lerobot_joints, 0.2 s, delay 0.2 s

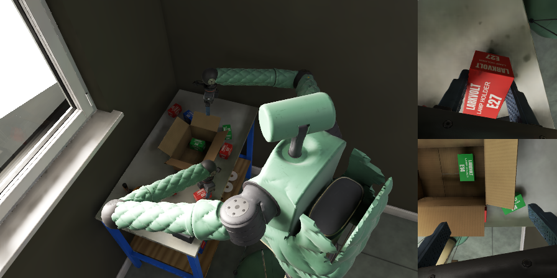R joints 56 52 -55 113 73 -99 20, 725 -278 318, 5 5 -100, 53 -85 -2, 110. L joints 70 30 -112 121 55 -83 -8, 492 45 55, 5 17 -99, -95 31 0, 49. Torso joints 907. Base. Camera -194 612 1597, 46 -43 -77, -74 -67 -7
{"right_j1.pos": 56.2, "right_j2.pos": 52.5, "right_j3.pos": -55.4, "right_j4.pos": 112.8, "right_j5.pos": 73.2, "right_j6.pos": -98.9, "right_j7.pos": 20.4, "right_grip.pos": 100, "left_j1.pos": 69.9, "left_j2.pos": 29.9, "left_j3.pos": -112.3, "left_j4.pos": 121.3, "left_j5.pos": 55.2, "left_j6.pos": -83.4, "left_j7.pos": -7.5, "left_grip.pos": 44, "t1.pos": 907.0, "forward.pos": 0.0, "left.pos": 0.0, "turn_left.pos": 0.0}

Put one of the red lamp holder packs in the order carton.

{"right_j1.pos": 50.0, "right_j2.pos": 61.6, "right_j3.pos": -55.5, "right_j4.pos": 114.6, "right_j5.pos": 72.8, "right_j6.pos": -88.9, "right_j7.pos": 9.0, "right_grip.pos": 100, "left_j1.pos": 71.1, "left_j2.pos": 29.4, "left_j3.pos": -111.1, "left_j4.pos": 123.0, "left_j5.pos": 57.1, "left_j6.pos": -85.0, "left_j7.pos": -6.7, "left_grip.pos": 41, "t1.pos": 907.3, "forward.pos": 0.0, "left.pos": 0.1, "turn_left.pos": 0.1}
